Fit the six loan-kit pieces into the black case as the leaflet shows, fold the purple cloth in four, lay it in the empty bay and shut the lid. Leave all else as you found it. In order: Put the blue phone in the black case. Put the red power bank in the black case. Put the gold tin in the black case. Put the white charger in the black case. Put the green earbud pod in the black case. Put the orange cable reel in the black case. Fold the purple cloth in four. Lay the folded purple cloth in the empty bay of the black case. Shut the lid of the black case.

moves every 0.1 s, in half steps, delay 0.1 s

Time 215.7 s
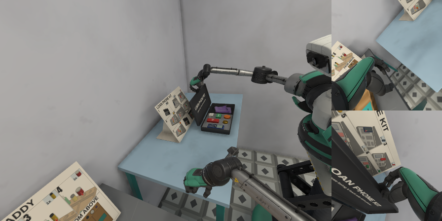C526 R549604541524586544411501546014t515532624i523561624m506562623r490540560l479540555e638574482 L511633346500600500573500432035t515478624i524428626m506429625r490460566l479461559e570581255

Rr500501497l500501498
Rl500501498
Rr500501498l500501498
Rr500501498
Rl500501499
Rr500501499
Rr500502499
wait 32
R500498500
R509496494499500504500
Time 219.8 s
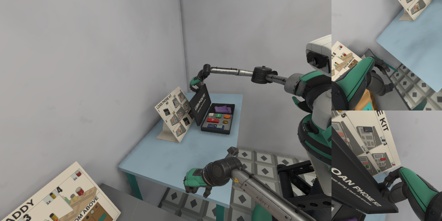C526 R549604541524586544411501546014t516532624i523561624m506562623r490543556l478542551e638574483 L511633346500600500573500432035t515478624i524428626m506429625r490460566l479461559e570581255

R522492488498500509500
R538488480497500511500
R555486474497500513500t500505499i500497500m500497500
R572488466496500517500t500504499m500496500
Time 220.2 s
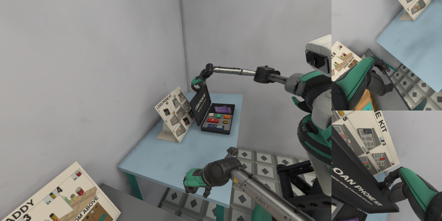C526 R552602539519588544411497546010t516537622i523561624m506563624r490543556l478542551e645575485 L511633346500600500573500432035t515478624i524428626m506429625r490460566l479461559e570581255

R583492461495498522500t500504499
R590500457495498522500t500503499i500497499m500497499
R590508457493498522500
R590518457493498522500
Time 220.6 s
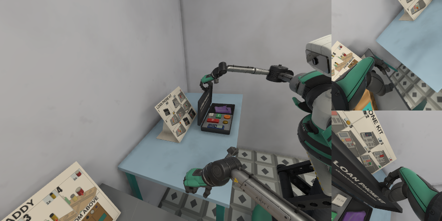C526 R568601531506590542412485545004t516540622i523559624m506560624r490543556l478542551e668577487 L511633346500600500573500432035t515478624i524428626m506429625r490460566l479461559e570581255

R588526458494496524500t500503499m500499500
R585536459496496524500
R581546461496496524500e616504445
R578554464496496526500e605510435
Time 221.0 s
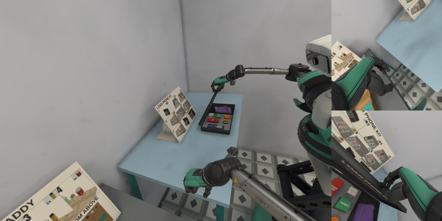C526 R585605522490591540415471544004t516540622i523559624m506558623r490543556l478542551e694578480 L511633346500600500573500432035t515478624i524428626m506429625r490460566l479461559e570581255

R574560465494494526500t500504499e601508426
R569568469496494526500e587508425
R563574470498494525500m500499500
R558578475498492527500t499507498i500498500
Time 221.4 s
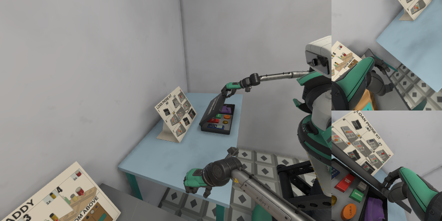C526 R599617515472588538420457542005t517538623i523559624m506558623r490543556l478542551e714580466 L511633346500600500573500432035t515478624i524428626m506429625r490460566l479461559e570582255

R552584477498492525500m500499500
R543582481497492523500
R534578486499492521500t498506498i500498500
R524568490500492518500t498506498i500499500m500501500
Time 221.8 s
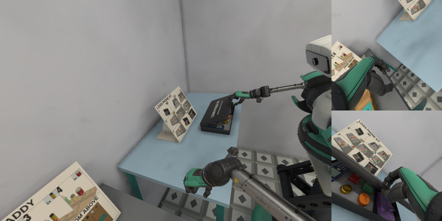C526 R609632510454581536428442538008t517536624i523560625m506558624r490543556l478542551e725590452 L511633346500600500573500432035t515478624i524428626m506429625r490460566l479461559e570581255

R515556494499494515500t498505498m500501501r500500501
R511548495501496512500t498504499m500501501r500499502l501500501
R510546498501496512500i500499500m500501501l501499502
R508544498500496510500r500499502
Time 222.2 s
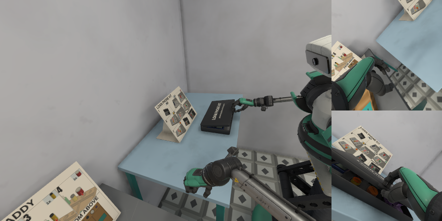C526 R613644508443575534434434535011t517534624i523560625m506559624r490543557l478542551e726604442 L511633346500600500573500432035t515478624i524428626m506429625r490460566l479461559e570581255

R506536499500496508500t499505498l500499502
R502522500t499504498i500501500m500502501r500499502
R500508500500498502500t499503499l500500502
Rt500505499i500498500m500501501r500499502
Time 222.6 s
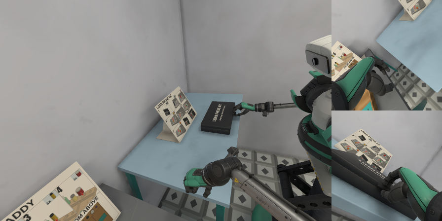C526 R614651508437571533438429533012t516533624i523560625m506559624r490542559l478540554e724611438 L511633346500600500573500432035t515478624i524428626m506429625r490460566l479461559e570581255

Rt500508498i500496499m500498500r499500500l501500500
Rt501511497i499494498m500497499r499501498l500500498
Rt500510497i499495498l500501498
R500502500t500509498i499496499m500498500l500500498
R511500495t500504498i500499499m500501500r500499501l501500501
R524494490497500497500t500496500i500504500m500506501r500500502l501498503
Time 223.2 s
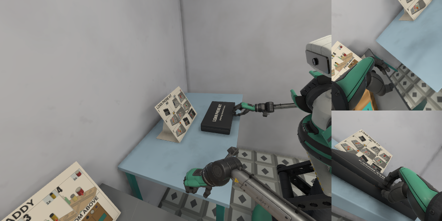C526 R614651508437570533438429532011t515534624i523561625m506559624r490542558l478541553e724612438 L511633346500600500573500432035t515478624i524428626m506429625r490460566l479461559e570581255

R535474485493500487500t500490500i500508500m500509500r500499507l501498504
R540452480488500476500t500489501m500508501l500499505
R529442483485500471500
R516444490485500471500r500500502l500500502
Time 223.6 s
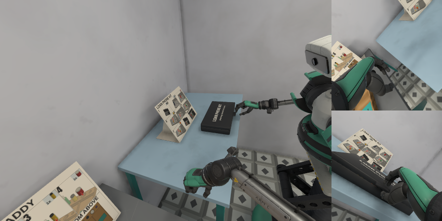C526 R621646505443576530432436535026t515527624i523567625m506568625r490541564l479539557e730598438 L511633346500600500573500432035t515478624i524428626m506429625r490460566l479461559e570581255

R507446494485500471500
R505452495486500475500
R504462493486500479500
R503474497492500485500
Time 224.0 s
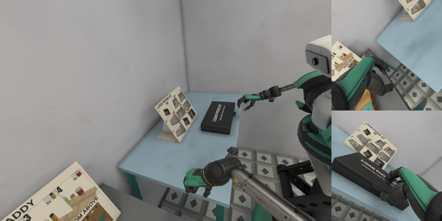C526 R624635503460589521421454541029t515525624i523569625m506569625r490541566l478539559e728567446 L511633346500600500573500432035t515478624i524428626m506429625r490460566l479461559e570581255

hold
hold
hold
hold
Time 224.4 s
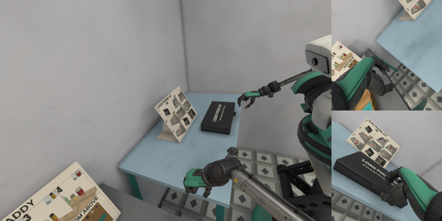C526 R624632502465592518418461543029t515525624i523569625m506569625r490541566l478539559e724557447 L511633346500600500573500432035t515478624i524428626m506429625r490460566l479461559e570581255

hold
hold
hold
hold
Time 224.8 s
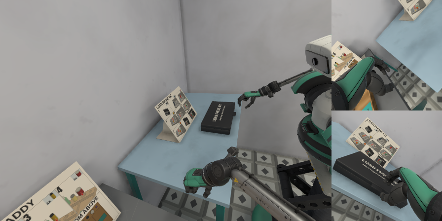C526 R624632502465592518418461542029t515525624i523569625m506569625r490541566l478539559e724557447 L511633346500600500573500432035t515478624i524428626m506429625r490460566l479461559e570581255

hold
hold
hold
hold
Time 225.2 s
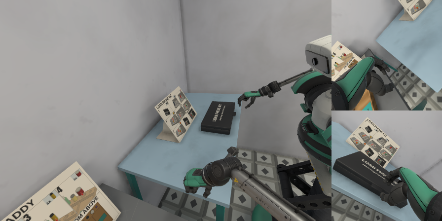C526 R624632503465592518418461543029t515525624i523569625m506569625r490541566l478539559e724557447 L511633346500600500573500432035t515478624i524428626m506429625r490460566l479461559e570581255

done
